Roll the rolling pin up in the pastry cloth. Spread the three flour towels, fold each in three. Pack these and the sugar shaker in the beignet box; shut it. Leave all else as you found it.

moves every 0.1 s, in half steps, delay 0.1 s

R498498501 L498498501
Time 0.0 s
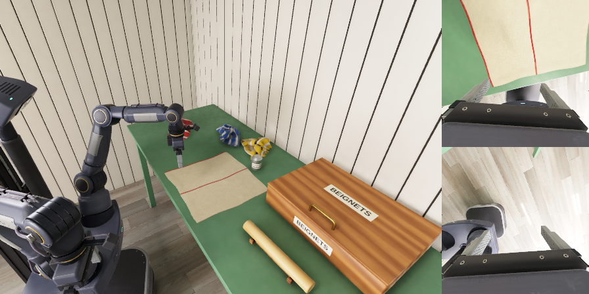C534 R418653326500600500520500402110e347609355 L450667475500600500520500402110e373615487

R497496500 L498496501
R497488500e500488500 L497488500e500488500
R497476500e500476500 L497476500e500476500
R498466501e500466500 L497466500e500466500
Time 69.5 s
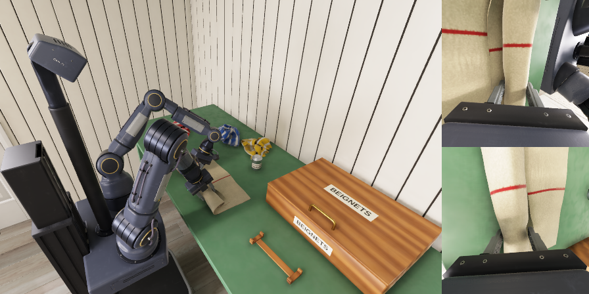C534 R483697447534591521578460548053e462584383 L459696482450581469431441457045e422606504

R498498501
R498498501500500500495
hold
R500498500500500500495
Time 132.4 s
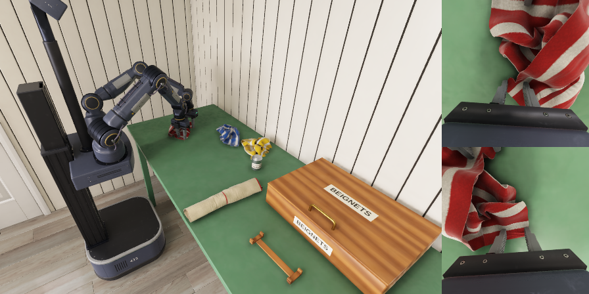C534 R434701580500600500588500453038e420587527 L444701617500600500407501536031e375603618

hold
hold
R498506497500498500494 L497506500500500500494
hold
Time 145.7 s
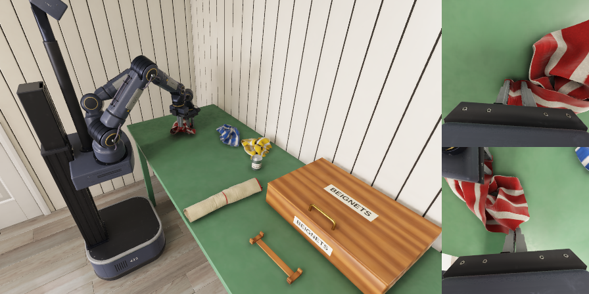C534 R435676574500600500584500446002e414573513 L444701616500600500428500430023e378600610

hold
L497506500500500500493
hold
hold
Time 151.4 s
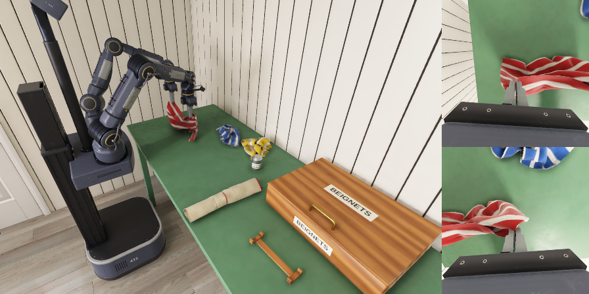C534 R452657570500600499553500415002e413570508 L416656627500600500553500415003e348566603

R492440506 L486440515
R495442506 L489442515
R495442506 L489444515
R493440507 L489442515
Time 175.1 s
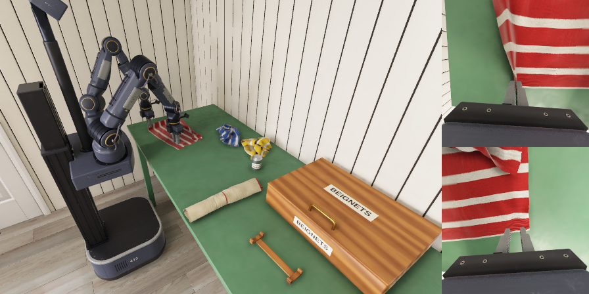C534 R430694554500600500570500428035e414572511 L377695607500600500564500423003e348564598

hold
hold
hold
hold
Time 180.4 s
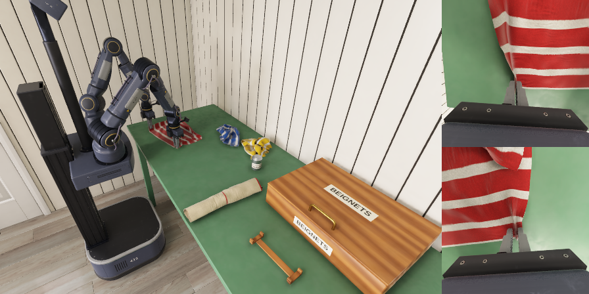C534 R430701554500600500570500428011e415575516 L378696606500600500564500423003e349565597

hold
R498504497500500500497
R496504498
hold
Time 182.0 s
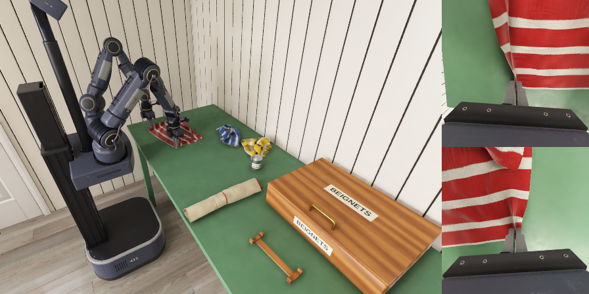C534 R430701554500600500570500428003e416575516 L378696606500600500564500423003e349565597

R498468504500504500500 L504474512500502500500
R499458506500506500500 L503470515
R499458506 L503470515500502500500
R500458507500504500500 L505470514500502500500
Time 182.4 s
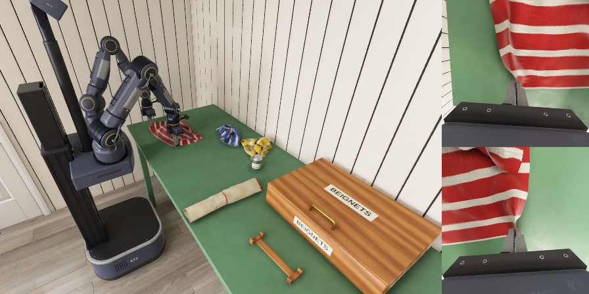C534 R429694556500600500567500426003e413572512 L379691609500600500564500423003e343562598

R500458507502504499500 L505470514500504500500
R499458506500506500500 L503472515
R501458504500506500500 L504470516500502500500
R507458513500504497500 L515464524502502499500
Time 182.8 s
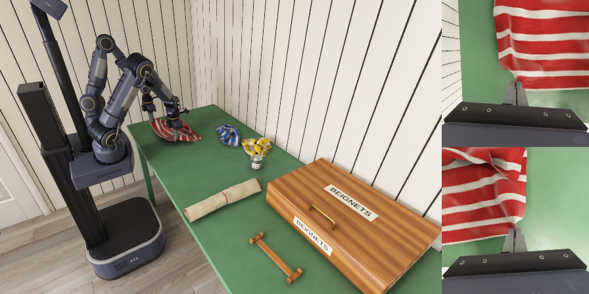C534 R430686557500600500565500424003e410569509 L380686612500600500562500421003e339561599

R511458522504504495500 L522460531504504495500
R513458525504506495500 L526458533504504495500
R514456522504506495500 L526458533504504495500
R514456522504506495500 L527458535505504494500
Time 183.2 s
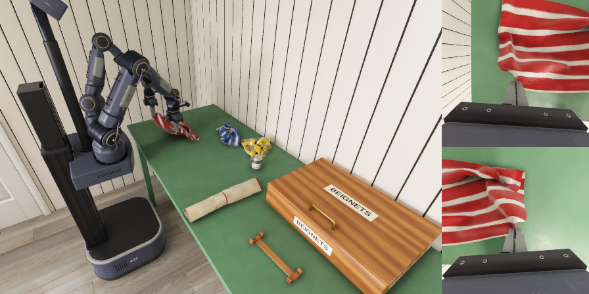C534 R432676562503600502562500421003e406566506 L385676619503600502560500420003e333559599

R515456524505506494500 L527456535505504494500
R515458524505506494500 L526456533504504495500
R515458524504504495500 L526456533504504495500
R514456522504504495500 L526456536504504495500
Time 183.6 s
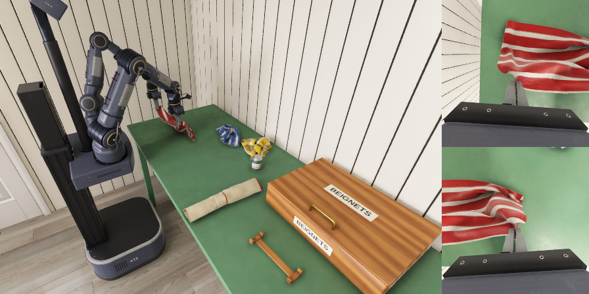C534 R435668566507600505559500419003e404564505 L391668626507600504558500418003e331559600

R514456522504506495500 L526458536505504494500
R515456524504506495500 L527458535505504494500
R515458524504506495500 L526456533504504495500
R514458522505506494500 L526456533504504495500
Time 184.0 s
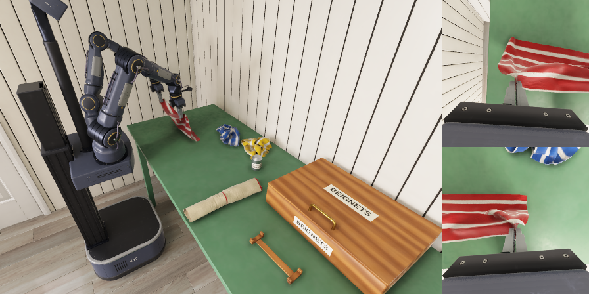C534 R439658573511599507555500417003e402563506 L397658635512599507555500416003e330559601

R515456521504504492500 L529456533505504494500
R522456521504502492500 L530458528505502494500
R532458521504502492500 L532458524504502492500
R534458520504500492500 L534458520506500491500
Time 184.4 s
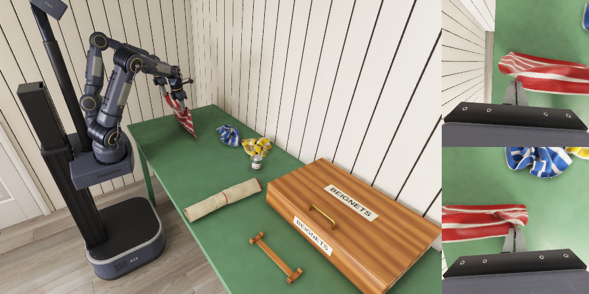C534 R444648578516598510553500415003e401563506 L404648641516598510553500415003e331559602

R534458520506500491500 L534456520506500491500
R534458520507500493500 L534456520506500491500
R534458520507500493500 L532458521506500491500
R534458520504500492500 L534458520505500494500
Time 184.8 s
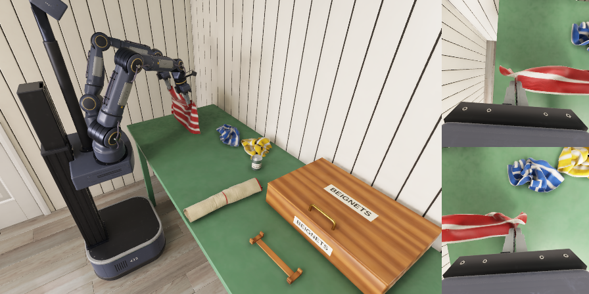C534 R451640582521597513553500415003e402563507 L411640646522597513553500415003e332560602

R534456520504500492500 L534456520505500494500
R532458521506500491500 L534458520506500491500
R531460519506500491500 L531460519506500491500
R518474512 L518474512
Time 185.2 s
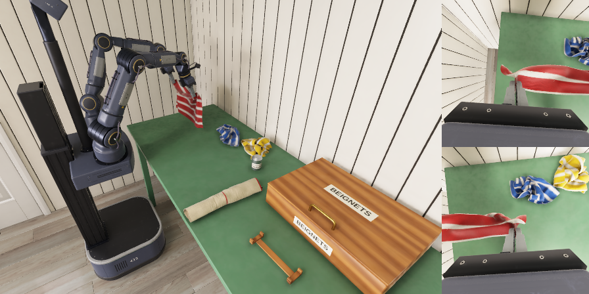C534 R459631587528595517553500415003e403565510 L419630651528594517553500415003e336561602

hold
hold
hold
hold
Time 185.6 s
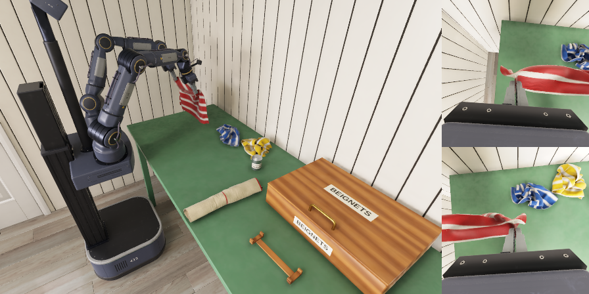C534 R461628588529594518553500415003e403565511 L421628652529594518553500415003e336561602

hold
hold
hold
hold
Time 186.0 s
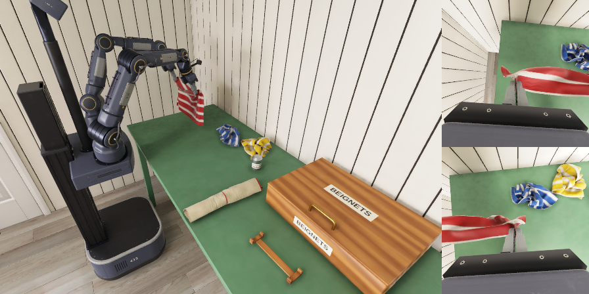C534 R461628588529594518553500415003e403565511 L421628652529594518553500415003e336561602

hold
hold
hold
hold
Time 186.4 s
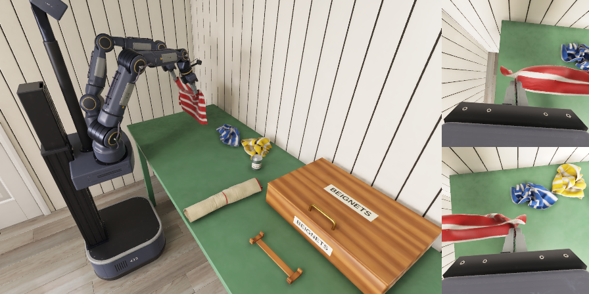C534 R461628588529594518553500415003e403565511 L421629652529594518553500415003e336561602

hold
hold
hold
hold
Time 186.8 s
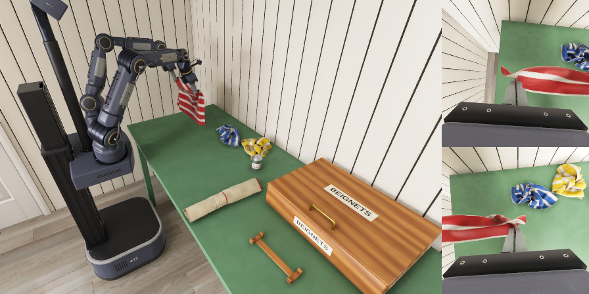C534 R461628588529594518553500415003e403565511 L421629652529594518553500415003e336561602

hold
hold
hold
hold
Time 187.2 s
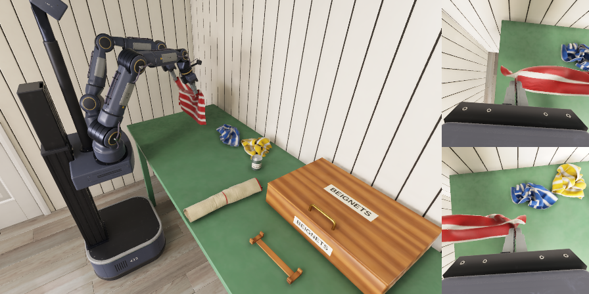C534 R461628588529594518553500415003e403565511 L421629652529594518553500415003e336561602

hold
hold
hold
hold
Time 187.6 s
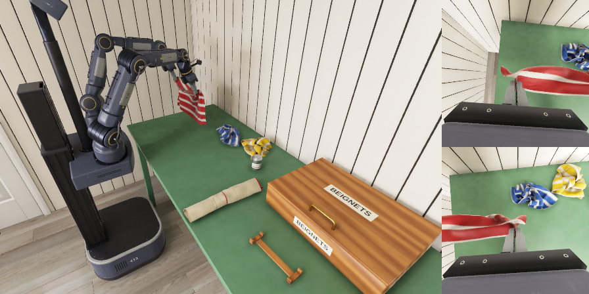C534 R461628588529594518553500415003e403565511 L421629652529594518553500415003e336561602

R500514497 L497514500
R502532496498500501500 L497530500498500501500
R501538494498500504500 L498538501
R499536496 L498538501498502504500
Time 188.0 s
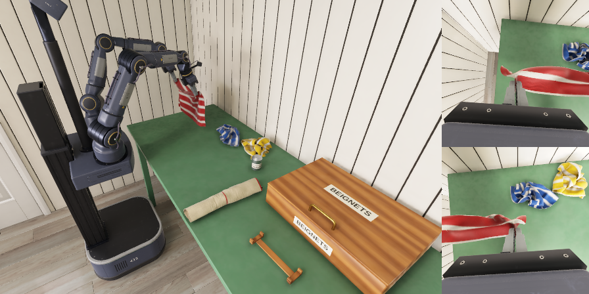C534 R461633588528594517553500415003e404566512 L421633652528594518553500415003e337562603

R499536496500500503500 L496536501
R498534494498502501500 L494534499500500503500
R487530489498502504500 L486528491498500504500
R477524485498500504500 L477522485498500504500
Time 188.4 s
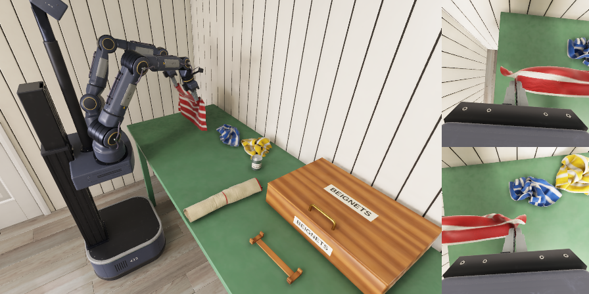C534 R461640587526595516553500415003e405567512 L420640653526595516553500415003e339563604

R472518481498500504500 L472518481498500504500
R470516479496500505500 L470518479496500505500
R472518481496500505500 L472518481496500505500
R473520483496500505500 L473520483498500504500
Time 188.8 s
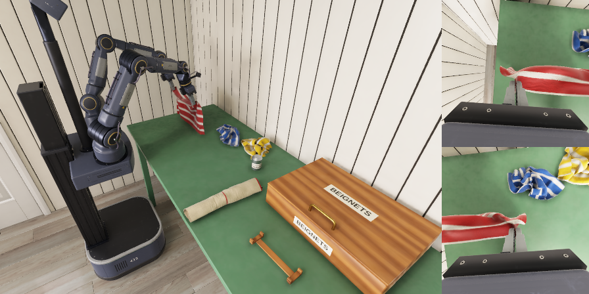C534 R455646583523596514553500415003e404565510 L414646649523596514553500415003e336562604

R472520481496500505500 L472520481498500504500
R470518479498500504500 L470518479496500505500
R472518481498500504500 L472518481496500505500e497496492
R472520481496500505500 L472520481496500505500
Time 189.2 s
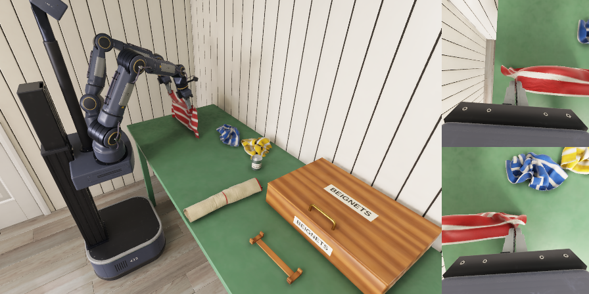C534 R450650580520597512553500415003e403564509 L409650646520597512553500415003e334561603

R469524481496500505500 L470522479498500504500
R469526481498500504500 L469526481498500504500
R468528479498500504500e503498490 L468528479498500504500
R468530479498500504500 L468530479498500504500
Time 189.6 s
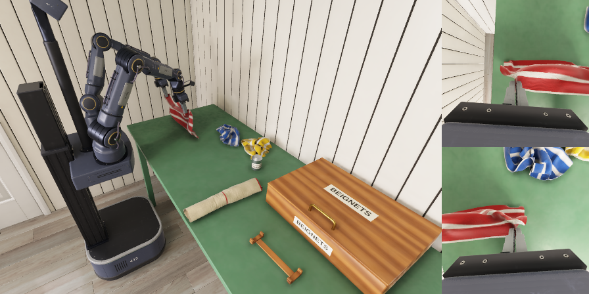C534 R444655576517598510553500415003e402563507 L403655642517598510553500415003e332560602

R470530479498500504500 L470530479498502504500
R468530479498500504500 L469530481498502504500
R468530479498500504500 L468530479498500504500
R468528479498500504500 L468528479498500504500
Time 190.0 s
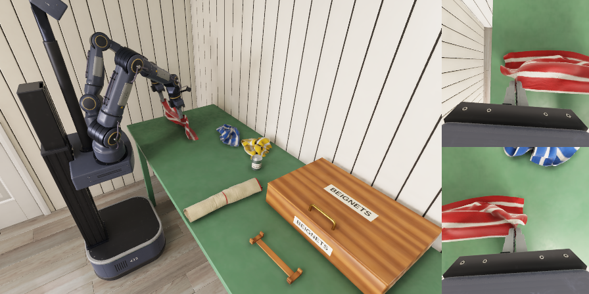C534 R436663572513599508553500415003e402563506 L395663637514599508553500415003e331559602

R469528478498500504500 L468528479498500504500
R472528481498500504500 L472526481498500504500
R482516488 L482516488
hold
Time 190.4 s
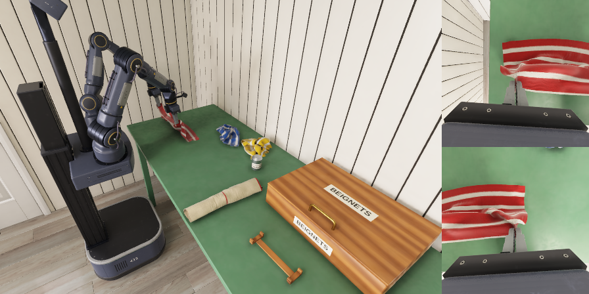C534 R430668568511599507553500415003e402563506 L389668633511599507553500415003e330559602

hold
hold
hold
hold
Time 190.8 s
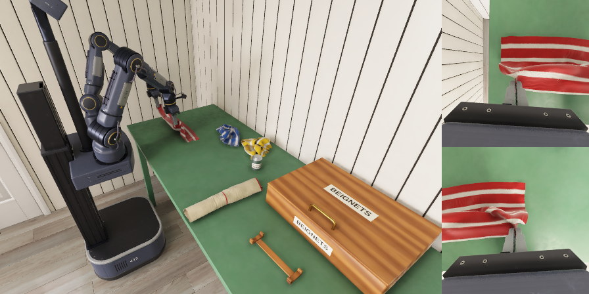C534 R430669568510599507553500415003e402563506 L389669633511599507553500415003e330559602

hold
R486512491498500501500 L485512489498500501500
R474526482498500504500 L473524480498500504500
R466532477498500504500 L468530479498500504500
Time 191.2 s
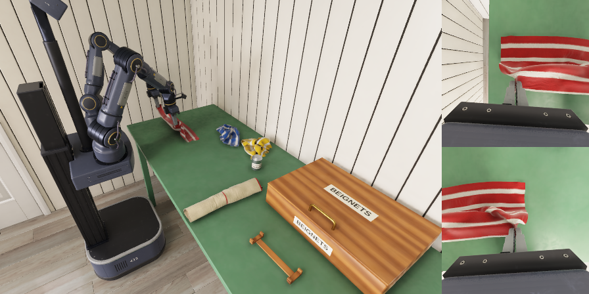C534 R428671567509599506553500415003e401563506 L387671632510599506553500415003e330559602

R468530479498502504500 L468530479498500504500
R472528481498502504500 L470528482498500504500
R474528482498500504500 L473528483498500504500
R474528482498500504500 L476528483498500504500
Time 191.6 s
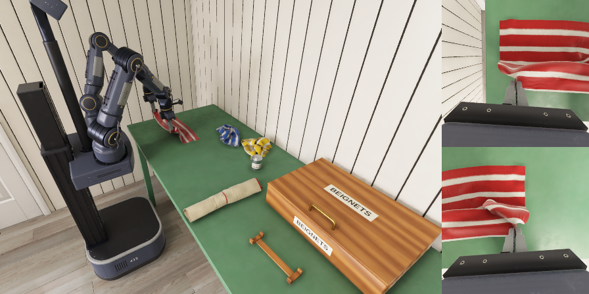C534 R422677563507600504553500415003e401563508 L381677628507600504553500415003e331560602

R474528484 L474528482
R474526484497500502500 L476526483498500504500
R473528483 L474528484
R476528483498500504500 L474528484497502502500
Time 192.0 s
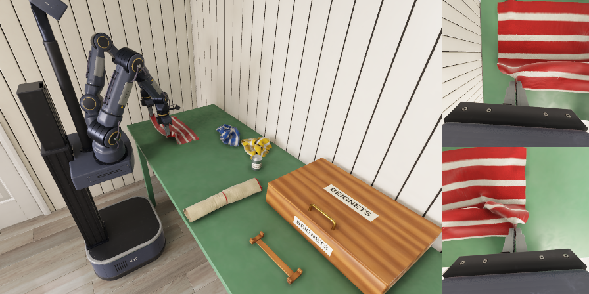C534 R416684559504600502553500415003e401564511 L375684625504600503553500415003e334561603

R476526483 L476526483497502502500
R476528483498500504500 L474526482498500504500
R474528482498500504500 L476526483
R476526483498500504500 L476526483500500503500
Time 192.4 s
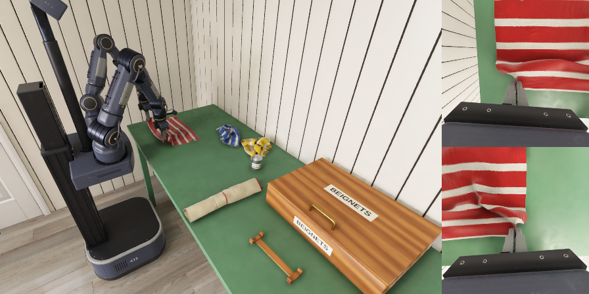C534 R412690556502600501553500415003e402565514 L371690622502600501553500415003e336562604

R476524483 L476526483498500504500
R477520485 L477520485
R479512488 L481510487
R481508487 L481508487
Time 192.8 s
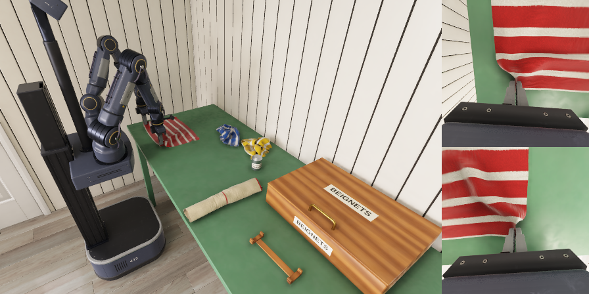C534 R407695553500600500553500415003e401567517 L366695619500600500553500415003e339564606

R482508486 L482508488
R482508488 L481508487
R482508488 L482506488
R482508488 L481508487
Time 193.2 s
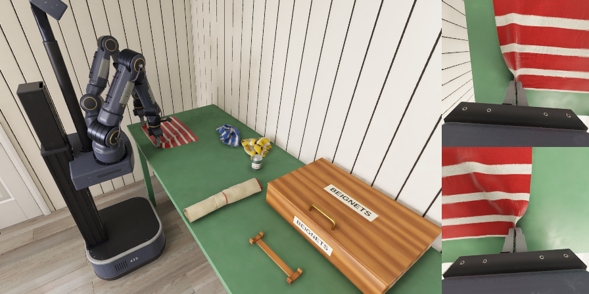C534 R403697551500600500553500415003e400567519 L362697616500600500553500415003e340564606

R481508487 L483508487
R483508487 L482508488
R483508487 L483506487
R489504491 L489504491
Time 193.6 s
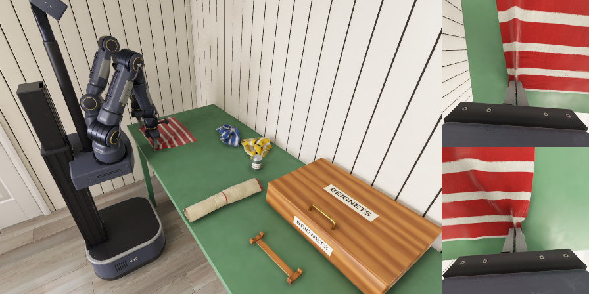C534 R399699548500600500553500415003e397567522 L358699614500600500553500415003e341564606

R495500496
hold
hold
R499504498 L499502498
R499508498500500500510 L499506498500500500510
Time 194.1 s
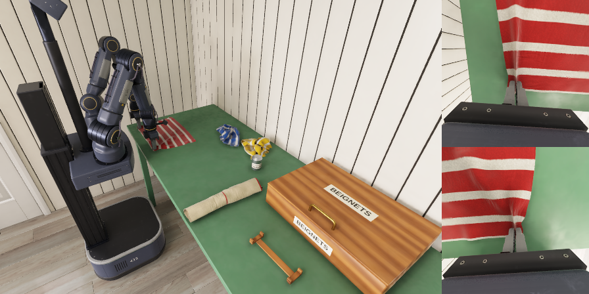C534 R398700548500600500553500415003e397567523 L357700613500600500553500415003e342565606

R501506494500500500507 L497506502500500500508
R506500491500500500517 L494502509502500499518
R506500488 L493502510
R506502488500500500521 L493502507500500500519
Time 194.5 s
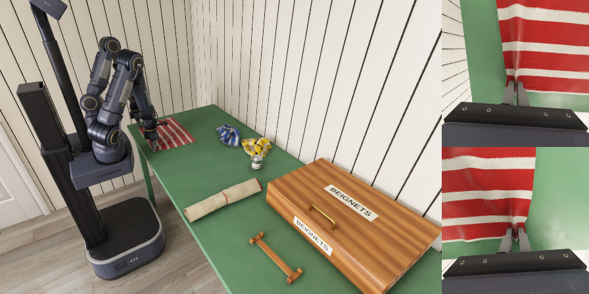C534 R398701547500600500553500415009e397567523 L356701614500600500553500415011e342565607

R505500489 L491502509
R505500489500500500513 L493500510500500500526
R506502488 L493500510
R505500489 L493502507
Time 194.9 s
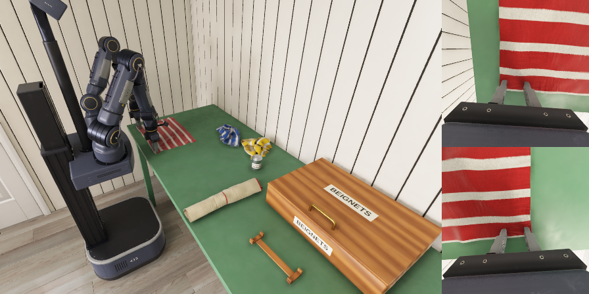C534 R399701545500600500553500415040e398567522 L355701616500600500553500415040e340565608

R503500493 L495502504
R500498497 L498498501
R499486498 L497486500
R499472498 L497472500
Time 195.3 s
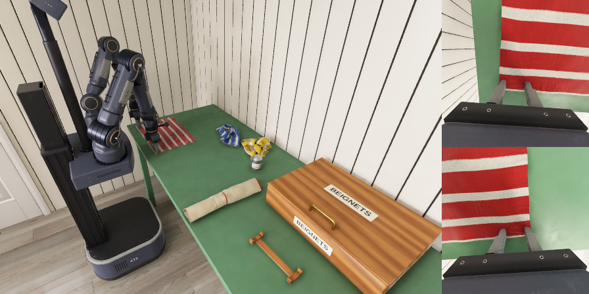C534 R400700543500600500553500415040e399567521 L354700617500600500553500415040e339565609

R498464497 L498464497
R503464500 L504464499
R530468518 L531468515
R557470535 L558470532
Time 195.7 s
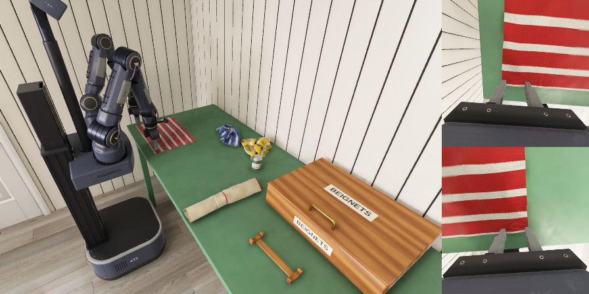C534 R400694543500600500553500415040e398563513 L354694617500600500553500415040e332561605

R572470545 L574468541
R572468545 L574468541
R568468542 L571468540
R569472544 L574472541500500500503
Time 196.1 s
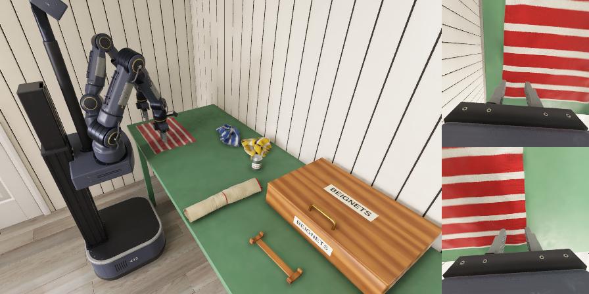C534 R414687552500600500553500415040e403564509 L368687625500600500553500415040e333562606

R568490542 L571490537
R564508540500500500504 L569508537500500500504
R561516540 L566516536
R560516538502500499506 L563516536
